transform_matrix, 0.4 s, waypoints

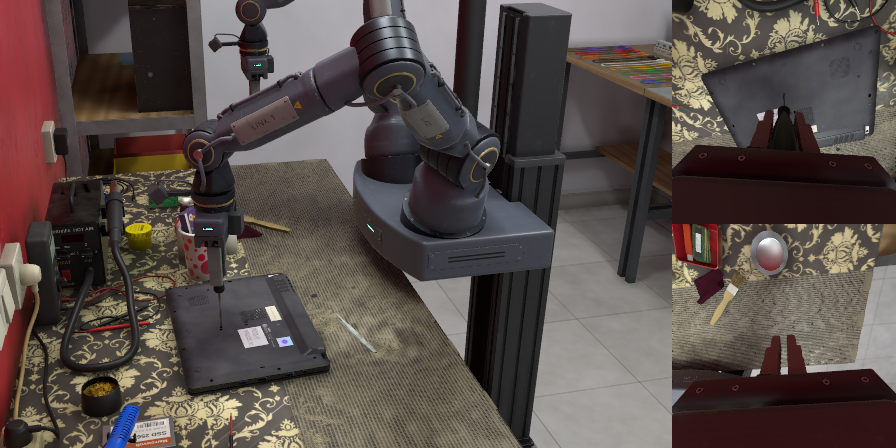R 341 -377 233, 0 0 -100, 0 -100 0, 8. L 499 261 130, 0 0 -100, -27 -96 0, 26. Base. Camera 588 1452 747, -22 -89 -41, -97 23 1
right matrix: 1.000 0.004 0.000 0.341 0.004 -1.000 0.002 -0.377 0.000 -0.002 -1.000 0.233; gripper: 0.008
left matrix: 0.962 -0.272 -0.005 0.499 -0.272 -0.962 -0.002 0.261 -0.004 0.003 -1.000 0.130; gripper: 0.026
base: 0.000 0.000 0.000

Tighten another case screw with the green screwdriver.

right matrix: 1.000 0.004 0.000 0.341 0.004 -1.000 0.004 -0.377 0.000 -0.004 -1.000 0.233; gripper: 0.009
left matrix: 0.822 0.569 -0.003 0.499 0.569 -0.822 0.004 0.261 0.000 -0.005 -1.000 0.130; gripper: 0.000
